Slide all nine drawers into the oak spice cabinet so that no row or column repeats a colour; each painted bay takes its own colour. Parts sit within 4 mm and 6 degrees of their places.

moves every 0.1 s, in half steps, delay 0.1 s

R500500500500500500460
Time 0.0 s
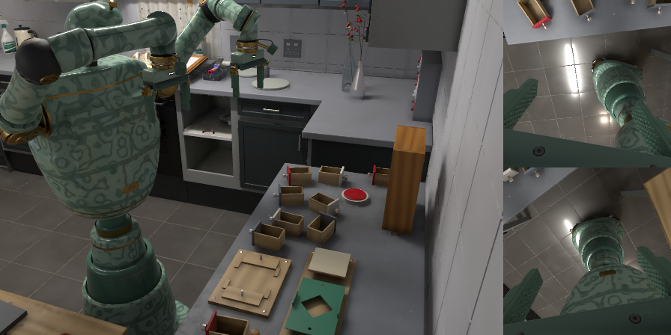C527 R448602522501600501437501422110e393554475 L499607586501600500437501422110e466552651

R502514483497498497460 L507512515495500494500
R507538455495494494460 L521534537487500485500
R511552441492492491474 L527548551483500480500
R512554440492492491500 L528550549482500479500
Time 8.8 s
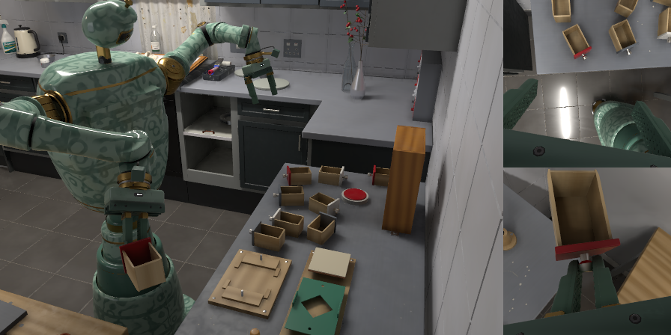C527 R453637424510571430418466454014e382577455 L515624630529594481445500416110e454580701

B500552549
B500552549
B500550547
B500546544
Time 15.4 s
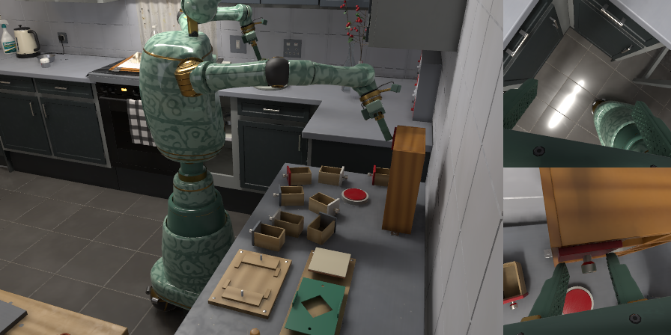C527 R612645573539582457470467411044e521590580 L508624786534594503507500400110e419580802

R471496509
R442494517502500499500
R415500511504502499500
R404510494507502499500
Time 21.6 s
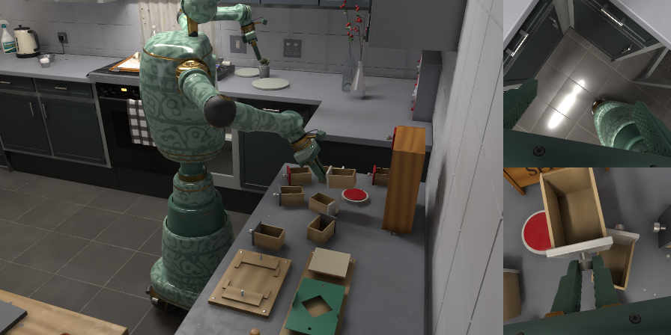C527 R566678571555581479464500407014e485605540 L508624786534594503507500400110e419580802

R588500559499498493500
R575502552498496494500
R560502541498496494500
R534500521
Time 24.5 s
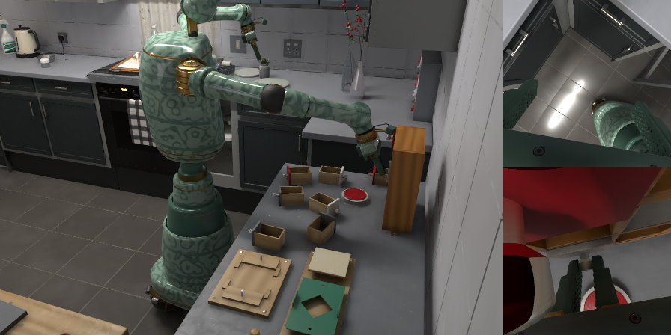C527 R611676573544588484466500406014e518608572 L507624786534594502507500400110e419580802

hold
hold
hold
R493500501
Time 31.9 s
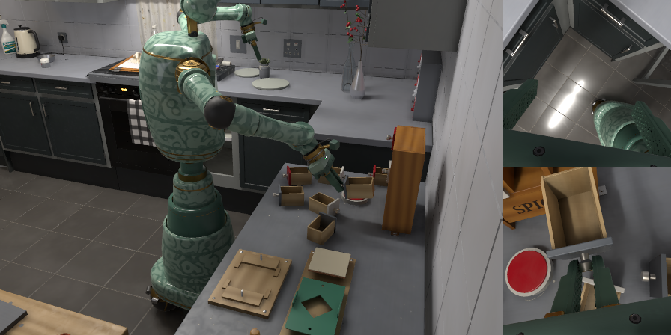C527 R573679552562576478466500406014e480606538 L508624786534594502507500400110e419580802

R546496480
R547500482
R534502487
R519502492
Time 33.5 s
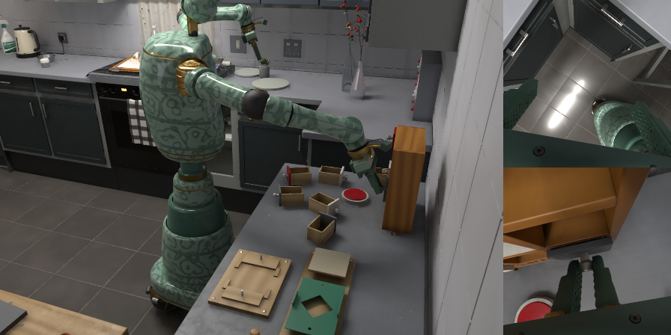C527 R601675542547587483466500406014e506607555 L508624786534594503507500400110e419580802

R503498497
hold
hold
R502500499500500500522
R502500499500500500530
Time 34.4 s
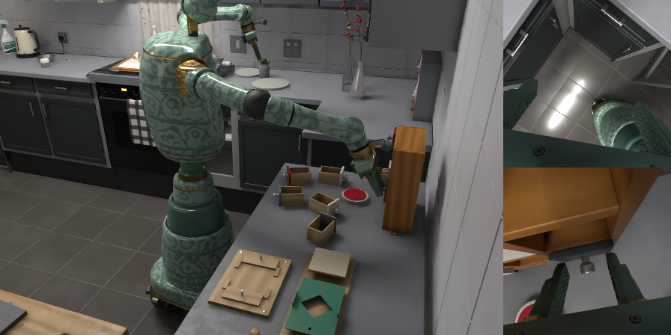C527 R601675542547587483466500406044e506607555 L508624786534594503507500400110e419580802

R473496512
R449496527499498498500
R437496553
R438502575502496499500
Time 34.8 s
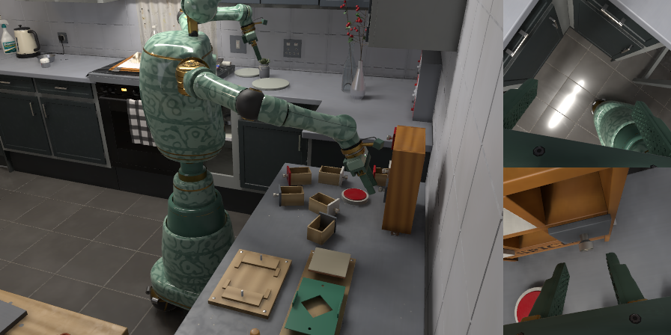C527 R592675548547586483466500406044e498604548 L508624786534594502507500400110e419580802

R450506594502496499500
R464510600500496500500e500490500
R475510604500496500500
R486510605499496498500
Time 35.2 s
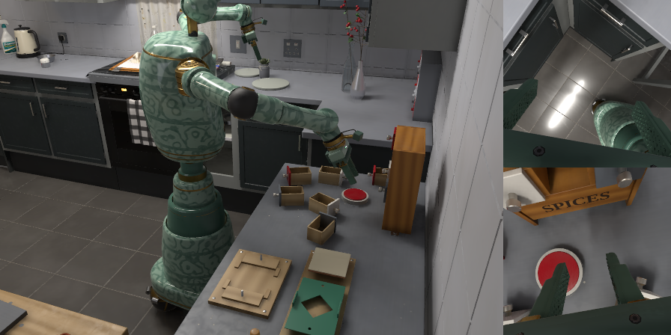C527 R584676568549586485469500405044e497602547 L508624786534594503507500400110e419580802

R499510608499494498500
R512510605
R528510602500496500500
R540510597500496500500
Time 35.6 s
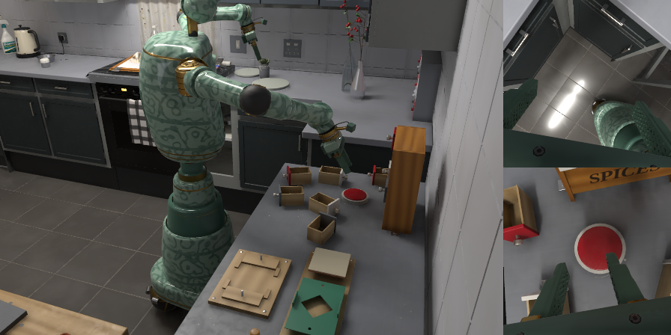C527 R587679590550585485472500404044e508603557 L508624786534594503507500400110e419580802

R551510593499496498500
R558508585500496497500
R556508570500496497500
R549504556502496499500
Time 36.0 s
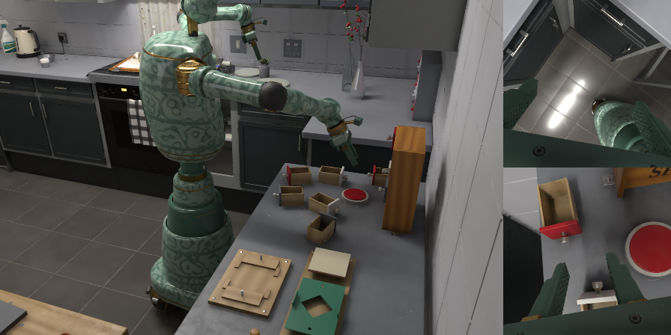C527 R598681608551585486475500403044e519606573 L508624786534594503507500400110e419580802

R530502532
hold
hold
hold
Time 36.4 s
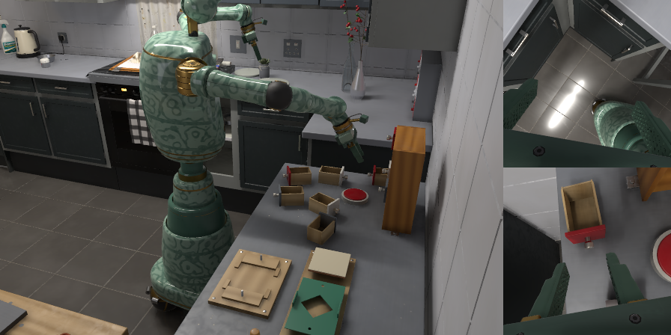C527 R602681613551585487476500403044e521608578 L508624786534594503507500400110e419580802

hold
R523534494499502498500
R545566488500504500500
R541578489
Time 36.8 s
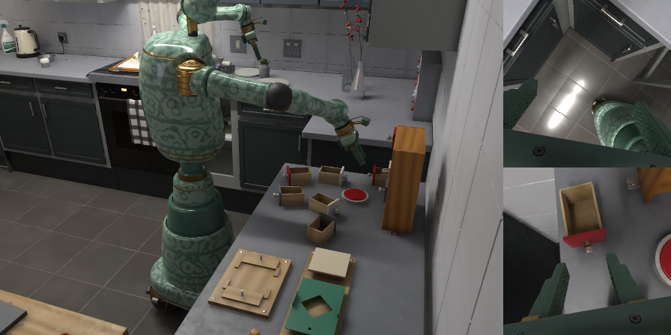C527 R607688611551585487474500403044e523613583 L507624786534594503507500400110e419580802

R526564491
R512546495
R504528499
hold
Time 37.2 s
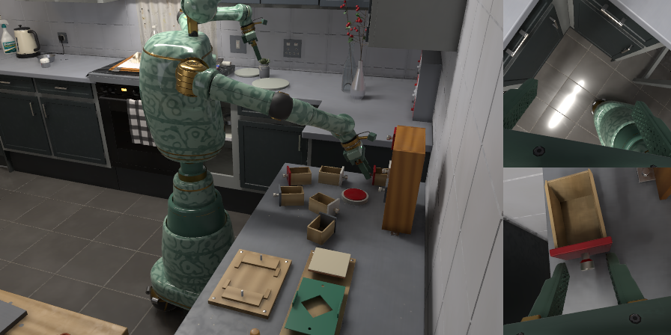C527 R610699610551585487474500403044e523621589 L508624786534594503507500400110e419580802

R500504500
hold
R499500498500500500460
R499498498500500500460
R500498500500500500467
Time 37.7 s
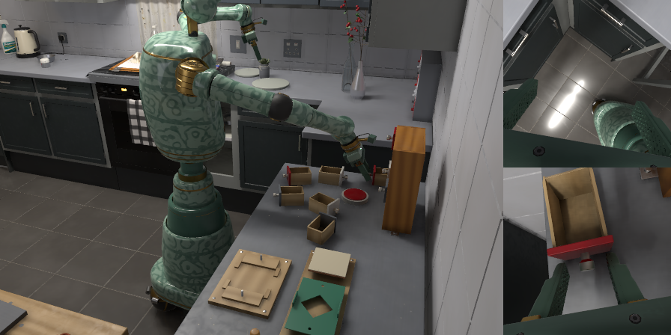C527 R610699610551585487474500403018e523621590 L508624786534594502507500400110e419580802

hold
hold
hold
R492472494500500497500
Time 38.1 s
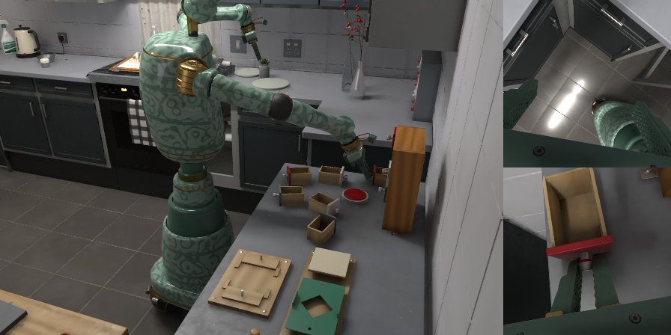C527 R611699610551585487474500403014e524621590 L508624786534594502507500400110e419580802

R481448487499502496500
R453442472499502496500
R426452455498502494500
R413460442498504494500
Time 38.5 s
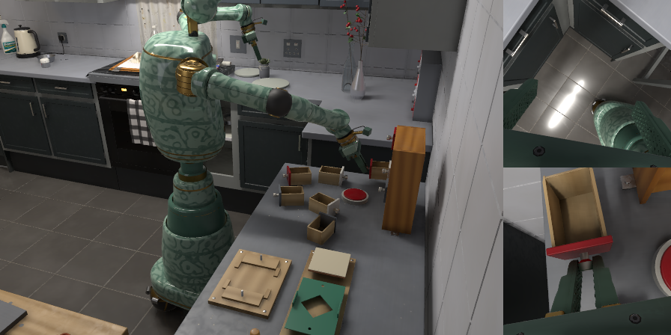C527 R602689605554583485473500404014e519612574 L508624786534594502507500400110e419580802

R411464437498504494500
R417464431498504494500
R421462428498504494500
R428460420498504494500
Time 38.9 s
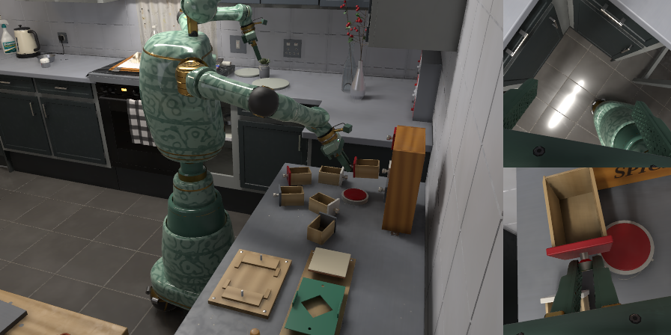C527 R584681591558580482470500404014e506605555 L508624786534594502507500400110e419580802

R438456414498504494500
R452456408498504494500
R463454403498502494500
R478454399496502493500
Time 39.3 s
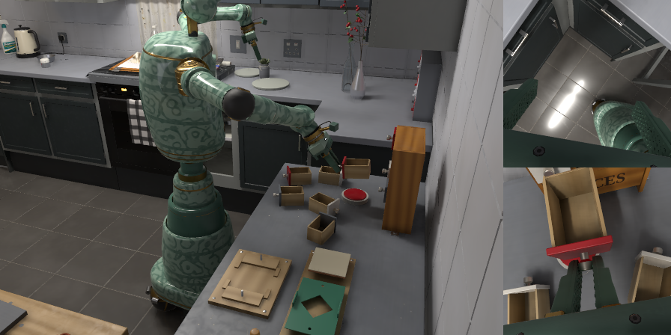C527 R573671572561577480468500405014e487602541 L508624786534594502507500400110e419580802

R490456401496504493500
R501462413498504494500
R505470434499502496500
R505482462
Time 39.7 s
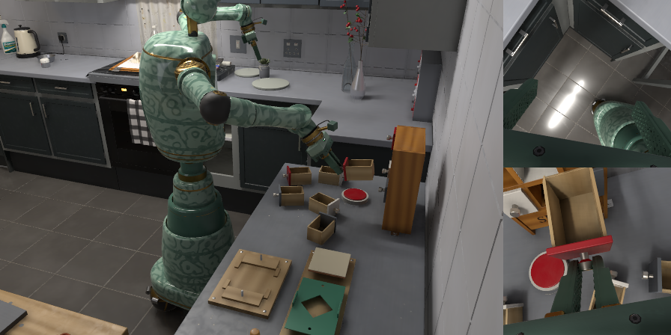C527 R573664554564574478467500406014e475602536 L508624786534594502507500400110e419580802

R501494486499502498500
hold
R498500501
hold
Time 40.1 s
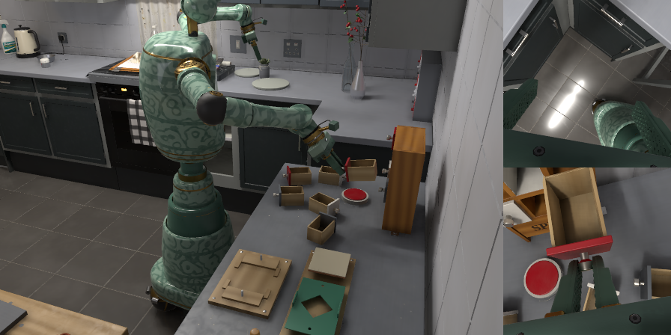C527 R573663552564573477466500406014e474603536 L508624786534594502507500400110e419580802

hold
R525502492500498500500
R548504483
R548506483
R535504489
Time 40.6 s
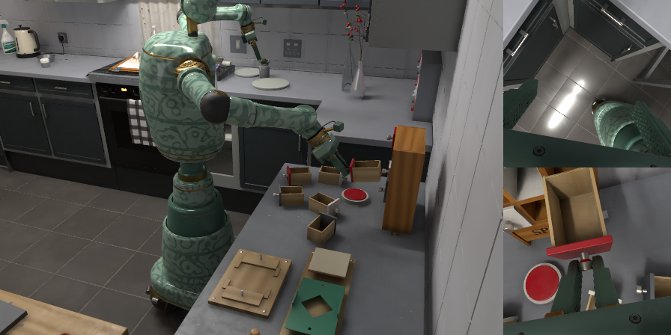C527 R579664549564574477467500406014e480602538 L508624786534594503507500400110e419580802

R520502493
R513500494501500502500
R515494493502500509500
R522484492506500516500
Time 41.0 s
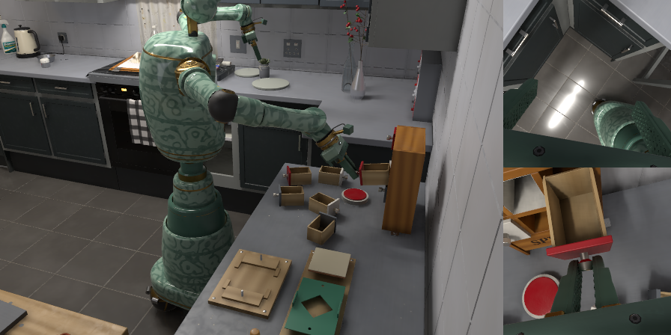C527 R584664548563575478467500406014e484602539 L508624786534594503507500400110e419580802

R531480490507500520500e546476524
R538480486505500519500
R547484484504500515500
R553490482504500507500
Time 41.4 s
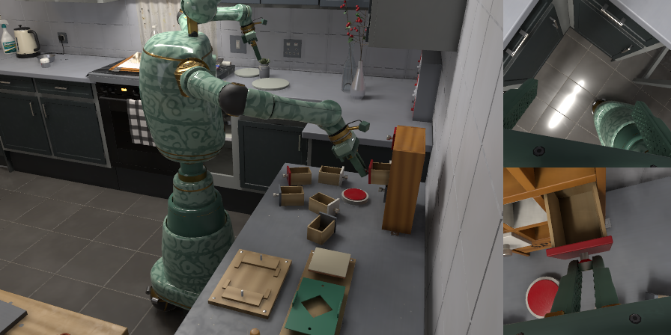C527 R591661545552583482467500406014e494598546 L508624786534594503507500400110e419580802

R546496483
R534498487500500500500
R524498491
R515500496
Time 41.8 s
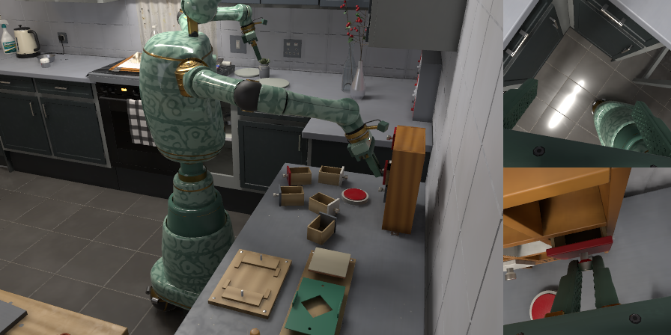C527 R600660542550585483467500406014e502599551 L508624786534594503507500400110e419580802

R507500496
hold
hold
hold
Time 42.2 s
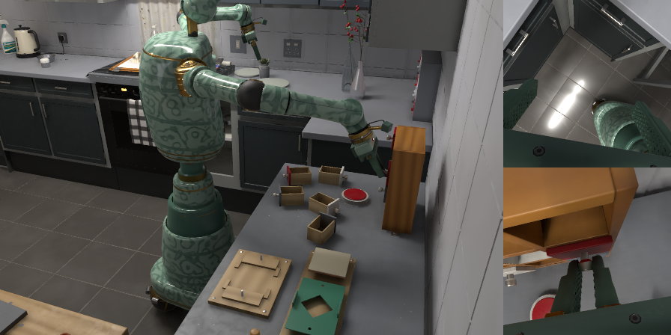C527 R601660542550585483467500406014e503599552 L507624786534594502507500400110e419580802

R502498499500500500522
R502498499500500500530
hold
R493500501
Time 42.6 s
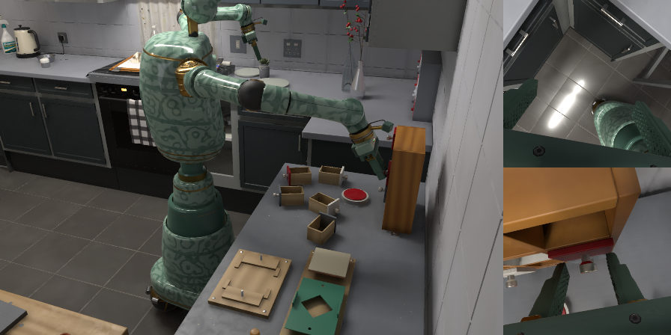C527 R601660542549585483467500406044e503599552 L508624786534594503507500400110e419580802

R472496507499504498500
R455492514499510498500
R451492513500526500500
R455496509501546502500
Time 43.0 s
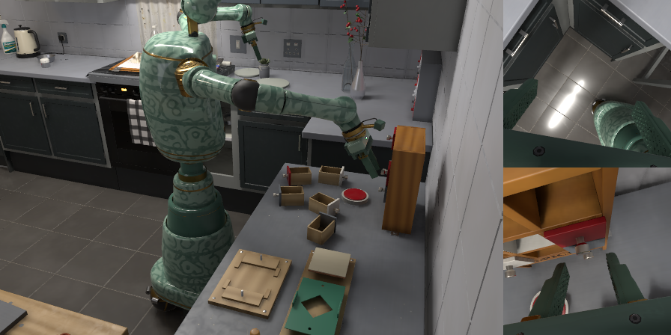C527 R594659544548585478459500409044e497597548 L508624786534594503507500400110e419580802

R452498509501562502500
R446496511501572502500
R439496512501578502500
R437496511500580503500
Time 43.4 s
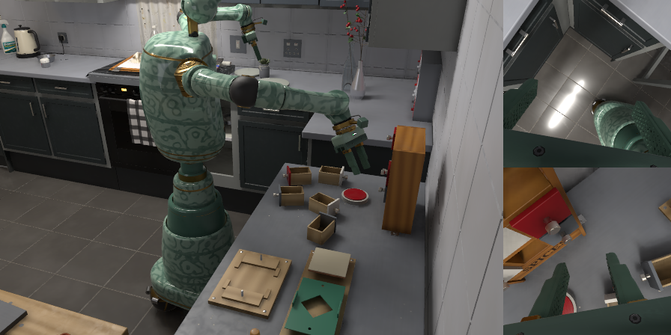C527 R583659546532585459420501440044e498594549 L508624786534594503507500400110e419580802

R436498514500580503500
R435498515501580502500
R436498517501580502500
R434500518501580502500
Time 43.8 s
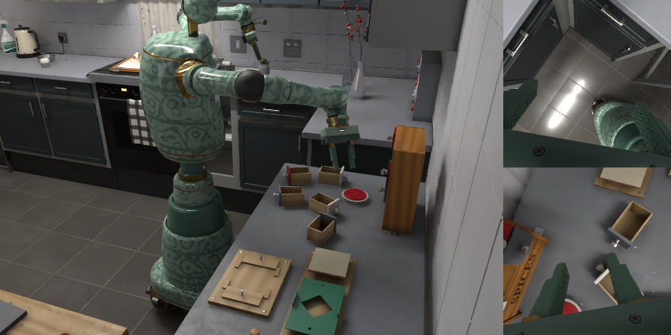C527 R569658549504586449400501493044e502591552 L508624786534594503507500400110e419580802

R434500521501582502500
R434500524501582502500
R435500525503580500500
R435500525503580500500
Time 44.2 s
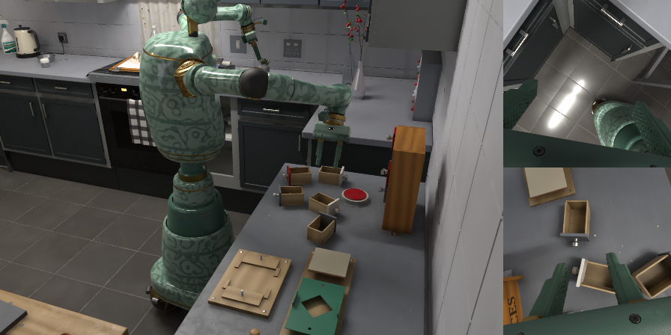C527 R556658554476587456413501550044e504591554 L508624786534594502507500400110e419580802

R435500525503580500500
R439500527500580500500
R441500529500580500500
R442500530503580500500
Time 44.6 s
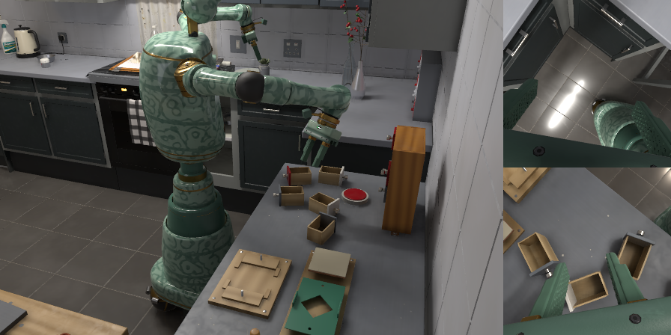C527 R543658560457587478456501590044e500593550 L508624786534594502507500400110e419580802

R443500529502580499500
R443500529502580499500
R445500528500580500500
R448500528500578500500
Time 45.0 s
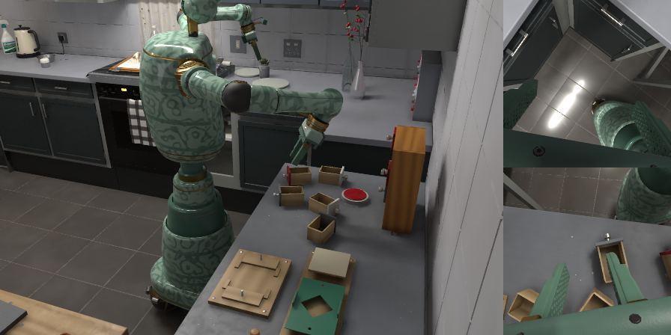C527 R531659566453588506513500599044e489599542 L508624786534594502507500400110e419580802

R458500525500574500500
R471500519502568499500
R496500508500558500500
R518500500500546500500
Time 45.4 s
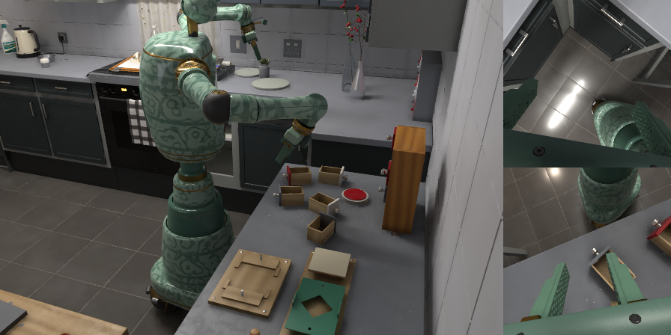C527 R525659570462588527558500581044e477603537 L507624786534594502507500400110e419580802

R519502497500528500500
hold
R500498500
hold
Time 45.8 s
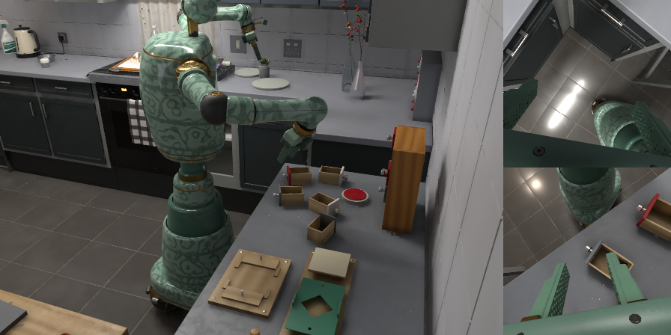C527 R528659569465588532568500573044e477603536 L508624786534594502507500400110e419580802

B500500501
B501499509
B504497523
R500500500 B506495540
